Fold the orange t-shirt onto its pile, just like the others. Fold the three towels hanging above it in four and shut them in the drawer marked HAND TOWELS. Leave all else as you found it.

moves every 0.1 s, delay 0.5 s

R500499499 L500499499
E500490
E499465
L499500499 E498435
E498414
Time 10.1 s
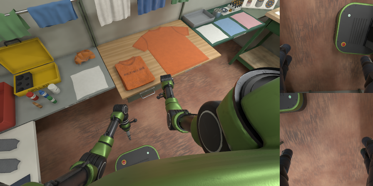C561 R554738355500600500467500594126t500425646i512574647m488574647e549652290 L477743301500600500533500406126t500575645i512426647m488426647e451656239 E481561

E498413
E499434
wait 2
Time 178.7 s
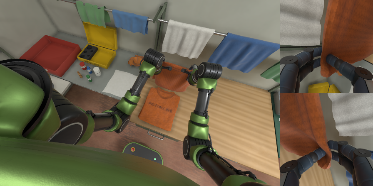C562 R582657365520557579536420549002t500491642i512510645m488511645e564651253 L536657383536553577489584447002t500507641i512488645m488488645e474652286 E522562

hold
hold
hold
hold
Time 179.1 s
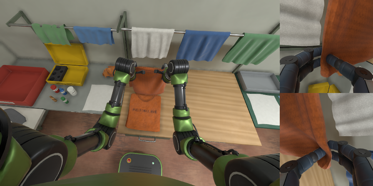C559 R536658382494557582519420557002t500491642i512510645m488511645e553652270 L487658385511553584506584446002t500507641i512488645m488488645e457653274 E504559

hold
hold
hold
hold
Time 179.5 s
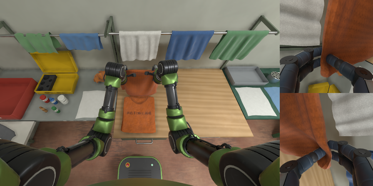C558 R526658383489557581516420558002t500491642i512510645m488511645e550652273 L477658384505553585509584447002t500507641i512488645m488488645e454653271 E500558

hold
hold
hold
hold
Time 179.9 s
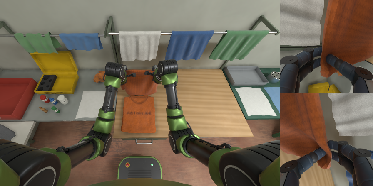C558 R526658383489557581516420558002t500491642i512510645m488511645e550652273 L477658384505553585509584447002t500507641i512488645m488488645e454653271 E500558

hold
hold
hold
hold
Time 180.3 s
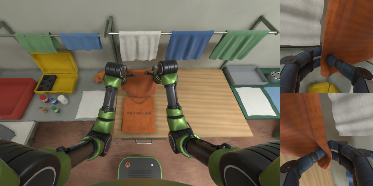C558 R526658383489557581516420558002t500491642i512510645m488511645e550652273 L477658384505553585509584447002t500507641i512488645m488488645e454653271 E500558

R500500504 L500499504
R500500511 L500499510
R500500519501500499500 L500500518500500499500
R500501525501499498500 L500500524
R500502527501499498500 L500501526499500498500
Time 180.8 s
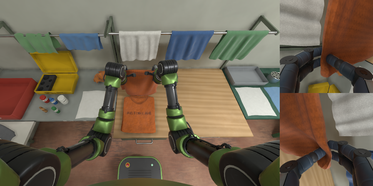C558 R526658383489557581516420558002t500491642i512510645m488511645e550652273 L477658384505553585509584447002t500507641i512488645m488488645e454653271 E500558

R500502527501500498500 L500502526
R500505525501500498500 L500505525499500499500
R500507523501500498500 L500507523499500500500
R500509518500500498500 L500509518498500500500
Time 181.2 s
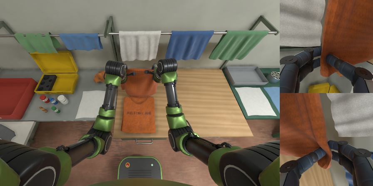C558 R526658387489557581515420558002t500491642i512510645m488511645e550651276 L477658387505553585509584447002t500507641i512488645m488488645e455652274 E500558

R500509512500500498500 L500509513
R499506505 L500507505
R499504499 L500504499
R500503493 L500503493499500500500
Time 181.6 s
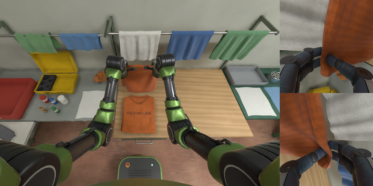C558 R526660397490557582513419558002t500491642i512510645m488511645e548648283 L477660397506554584511583446002t500507641i512488645m488488645e455649281 E500558

R500504489 L500504489
R500507485499500499500 L500506485499500500500
R500509482 L500509482499500500500
R501512479498500499500 L500512478498500500500
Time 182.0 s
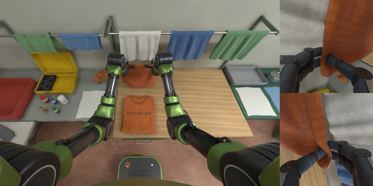C559 R526663403492557582511419558002t500491642i512510645m488511645e548646286 L477663402506556583510582444002t500507641i512488645m488488645e456646285 E500558

R501515475 L500515475498500500500
R500517472498499499500 L500517472497500500500
R500520470498499499500 L500520470497500500500
R500521469497499499500 L500521469497501500500
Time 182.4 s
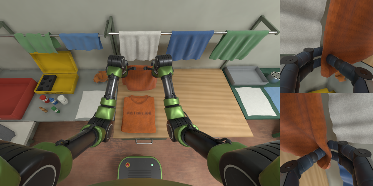C558 R525665401492557582511419558002t500491642i512510645m488511645e548647284 L477665400506556582510582443002t500507641i512488645m488488645e456647283 E500558

R500522469497500500500 L500522469497501500500
R500523469497500500500 L500523470497501500500
R500524470497500500500 L500523471497500500500
R500525471497499500500 L500525471496500500500
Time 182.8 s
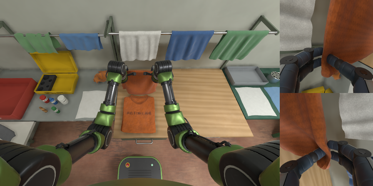C558 R526670393492559581510420559002t500491642i512510645m488511645e549651277 L477670393506558581510580442002t500507641i512488645m488488645e455651276 E500558

R500525472497499500500 L500525471496500499500
R500526472497499500500 L500526472497500499500m500517493
R500526472497500500500 L500526472497500500500
R500527472496500500500 L500527472497501500500t500484492
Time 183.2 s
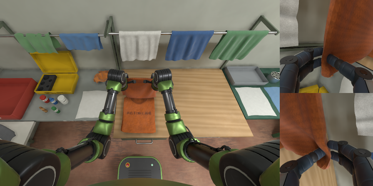C558 R526679382492562578509422562002t500491642i512510645m488511645e550654268 L477679381507562579509578438002t500507641i512488645m488488645e453655267 E500558

R500527473496499500500 L500527473497501500500i500516493
R500527473496499500500 L500527473497500500500m500517492
R500527473497499500500 L500527473496500500500
R500527473497500500500 L500527472496500500500
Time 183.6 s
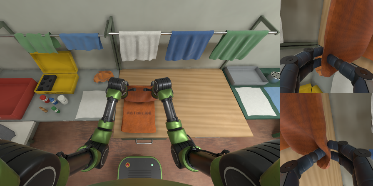C558 R526688372491565576509425565002t500491642i512510645m488511645e552657259 L477688372508565576510575435002t500507641i512488645m488488645e451657258 E500558

R501527472497500500500 L500527472
R501526472497500500500 L500527472497501500500
R500526471497499500500 L500527472497501500500
R500526472497499500500 L500526472497501500500
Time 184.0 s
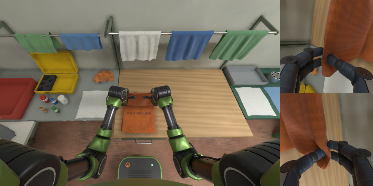C558 R526697364491568573508427568002t500491642i512510645m488511645e554658251 L477697363508567574509573432002t500508641i512488645m488488646e450658250 E500558

R500526471497499500500 L500525472497500500500
R500526471497500500500 L500525471
R500525471 L500525471497500500500
R500525471498500500500 L500525471
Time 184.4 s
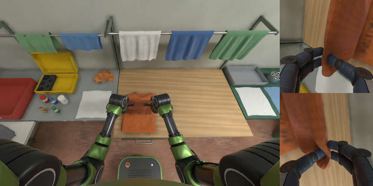C558 R526708353491571570508430571002t500491642i512510645m488510645e556659243 L477708353508571570509570429002t500508641i512488645m488488646e448659243 E500558

R500525471497499500500 L500525471497500499500
R500525471 L500525471
R501525471498499500500 L500525471498501500500
R501525471498500500500 L500525471498501500500
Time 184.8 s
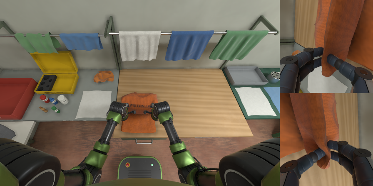C558 R526717343491573567508433574002t500491642i512510645m488510645e558659236 L477717343508573568508567426002t500508641i512488645m488489646e446659236 E500558

R501524471497500500500 L500525471497501500500
R500522473 L499523472
R500521475498499500500 L500521475498500500500
R500518478 L500518478
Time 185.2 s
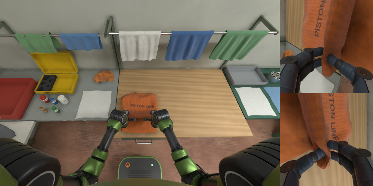C558 R526726334491575566508435576002t500491642i512510645m488510645e561659230 L477726334509575566509565425002t500508642i512488645m488489646e443659229 E500558

R500515481 L500515481499500500500
R500512484499500500500 L500512484499500500500
R500510487 L500509487
R500507491499500501500 L500506491499500500500
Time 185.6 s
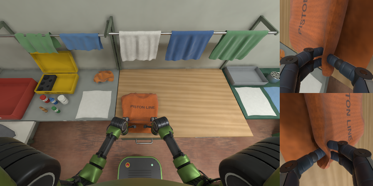C558 R526736323491577563507437577002t500491642i512510645m488510645e563658225 L477736323509577563508563423002t500508642i512488645m488489646e441658224 E500558

R500504494 L500504494
R500502497499500500500
R500500498
hold
